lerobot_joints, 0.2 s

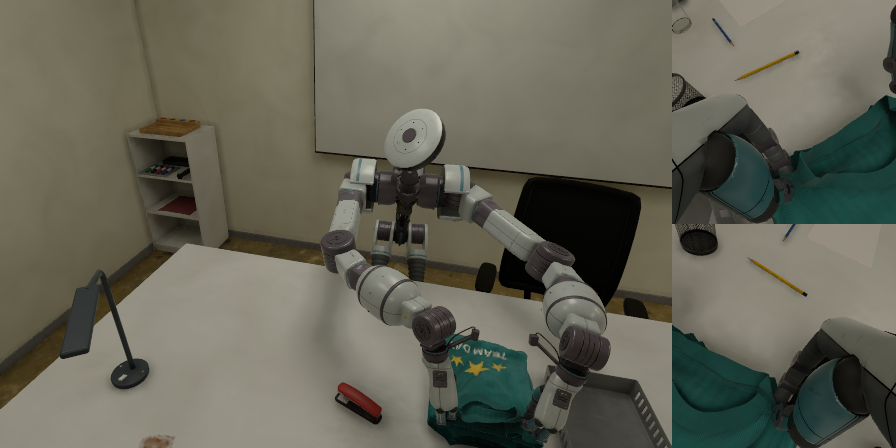R joints 121 5 -80 51 74 -75 52, 946 140 103, -33 20 -92, 94 0 -34, 0, tips 23 51 151, 28 72 154, 6 71 154. L joints 117 37 -69 51 84 -80 6, 957 342 113, -36 -13 -92, -92 18 34, 0, tips 21 -54 150, 29 -70 154, 5 -67 152. Torso joints 291. Base. Camera 1698 -54 1051, -86 -14 -49, -16 99 1
{"right_j1.pos": 121.0, "right_j2.pos": 4.7, "right_j3.pos": -80.2, "right_j4.pos": 51.0, "right_j5.pos": 74.5, "right_j6.pos": -75.4, "right_j7.pos": 51.8, "right_grip.pos": 0, "right_thumb_x.pos": 22.6, "right_thumb_y.pos": 50.9, "right_thumb_z.pos": 150.6, "right_index_x.pos": 28.3, "right_index_y.pos": 71.6, "right_index_z.pos": 153.8, "right_middle_x.pos": 6.4, "right_middle_y.pos": 70.9, "right_middle_z.pos": 153.6, "left_j1.pos": 117.3, "left_j2.pos": 36.8, "left_j3.pos": -69.2, "left_j4.pos": 51.3, "left_j5.pos": 83.6, "left_j6.pos": -80.2, "left_j7.pos": 6.2, "left_grip.pos": 0, "left_thumb_x.pos": 21.3, "left_thumb_y.pos": -53.6, "left_thumb_z.pos": 150.2, "left_index_x.pos": 29.4, "left_index_y.pos": -69.9, "left_index_z.pos": 154.3, "left_middle_x.pos": 5.4, "left_middle_y.pos": -66.7, "left_middle_z.pos": 152.1, "t1.pos": 291.4, "forward.pos": 0.0, "left.pos": 0.0, "turn_left.pos": 0.0}

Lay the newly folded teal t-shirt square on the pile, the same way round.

{"right_j1.pos": 120.6, "right_j2.pos": 4.7, "right_j3.pos": -80.2, "right_j4.pos": 50.8, "right_j5.pos": 74.3, "right_j6.pos": -75.1, "right_j7.pos": 51.6, "right_grip.pos": 0, "right_thumb_x.pos": 25.6, "right_thumb_y.pos": 75.9, "right_thumb_z.pos": 139.4, "right_index_x.pos": 28.7, "right_index_y.pos": 51.6, "right_index_z.pos": 145.6, "right_middle_x.pos": 6.8, "right_middle_y.pos": 61.5, "right_middle_z.pos": 149.2, "left_j1.pos": 116.9, "left_j2.pos": 36.7, "left_j3.pos": -69.1, "left_j4.pos": 51.2, "left_j5.pos": 83.5, "left_j6.pos": -79.9, "left_j7.pos": 6.1, "left_grip.pos": 0, "left_thumb_x.pos": 25.6, "left_thumb_y.pos": -77.2, "left_thumb_z.pos": 139.1, "left_index_x.pos": 29.4, "left_index_y.pos": -48.8, "left_index_z.pos": 145.2, "left_middle_x.pos": 6.2, "left_middle_y.pos": -60.3, "left_middle_z.pos": 149.0, "t1.pos": 291.4, "forward.pos": 0.0, "left.pos": -0.1, "turn_left.pos": 0.0}
